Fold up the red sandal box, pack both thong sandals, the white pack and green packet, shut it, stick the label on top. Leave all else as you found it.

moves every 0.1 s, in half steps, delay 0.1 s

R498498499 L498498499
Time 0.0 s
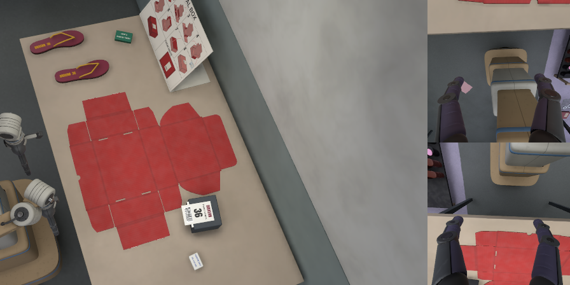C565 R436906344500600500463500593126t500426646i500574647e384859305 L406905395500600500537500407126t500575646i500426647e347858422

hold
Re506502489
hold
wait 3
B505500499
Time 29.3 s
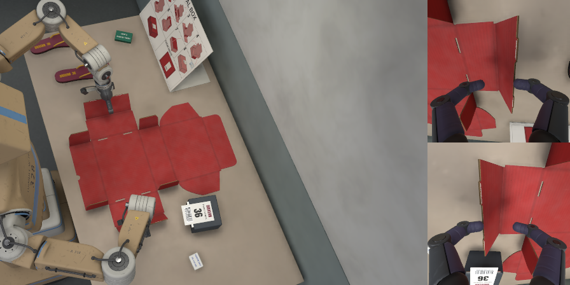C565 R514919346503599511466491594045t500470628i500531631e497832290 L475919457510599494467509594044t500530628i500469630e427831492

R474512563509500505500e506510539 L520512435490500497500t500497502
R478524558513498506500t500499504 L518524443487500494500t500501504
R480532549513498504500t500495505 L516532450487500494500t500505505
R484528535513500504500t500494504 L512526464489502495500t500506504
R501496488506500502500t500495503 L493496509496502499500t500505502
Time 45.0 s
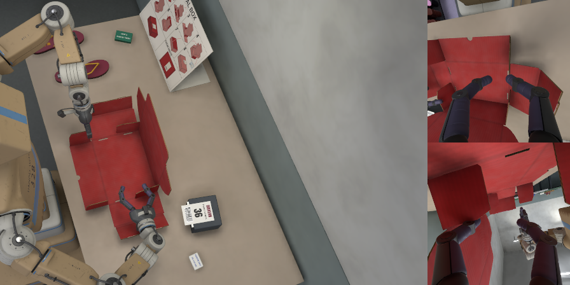C565 R506914372468526591407472475067t500458646i500542647e490860275 L458907424509598480467522592024t500521646i500480646e433827485

R500504500499500502500
hold
hold
hold
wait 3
L497522503e501512502
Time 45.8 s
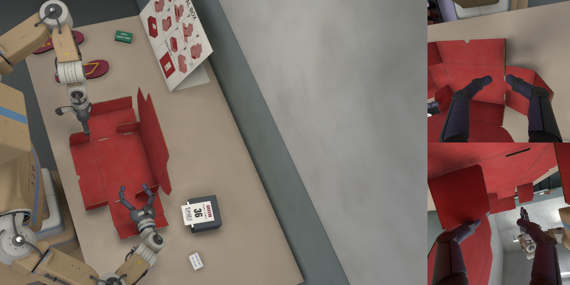C565 R506914372468525591407473475067t500458646i500542647e490860275 L457907425508598481467521592024t500521646i500480646e432826486

Rt500495500 L496546505e504526501
R498504501501502502500 L498556508500502500500
L498552508t500495500i500505500
L497532503
R500504500499500504500 Lt500495500i500505500
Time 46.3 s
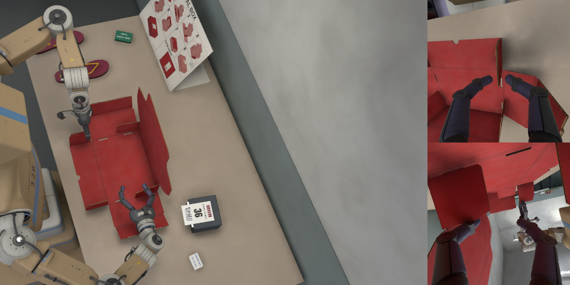C565 R506914372469524592407473475067t500458646i500542647e490860274 L456919426507598481468520592019t500518646i500482647e432833487

L498498499t500495500i500505500
L501498498t500495500i500505500
R498504499 L501498498t500495500i500505500
L499498498t500495500i500505500
Lt500495500i500505500
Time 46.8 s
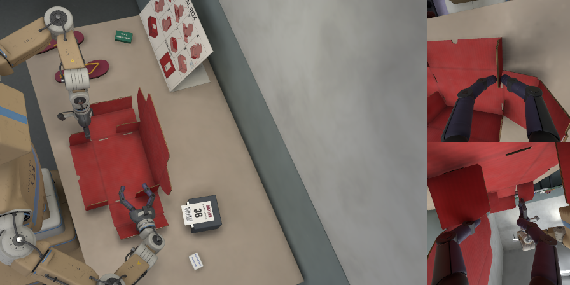C565 R506914372468524592407473475067t500458646i500542647e490860274 L457919426507598481468521592003t500510646i500490647e433834486

L499496498t500495500i500505500
Lt500496498i500507497
Rt500496500 L499500498t500486492i500522488
L501506498t500477485i500535476
L502510501t500474483i500537473
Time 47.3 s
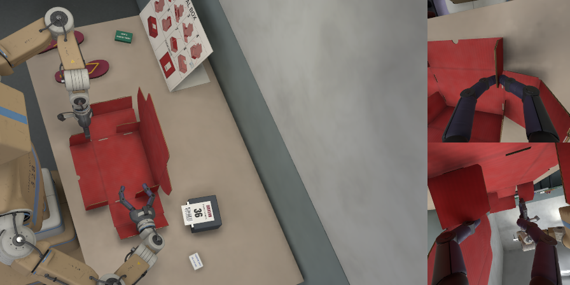C565 R506914372468524592407473475067t500458646i500542647e490860274 L457919425507598481468521592000t500507645i500493646e433835486

L509510505502500501500i500537473
L516512509504500501500t500476485
L528512512506500502500t500477486
L536512514508500502500t500477486i500538474
L539516515508498502500
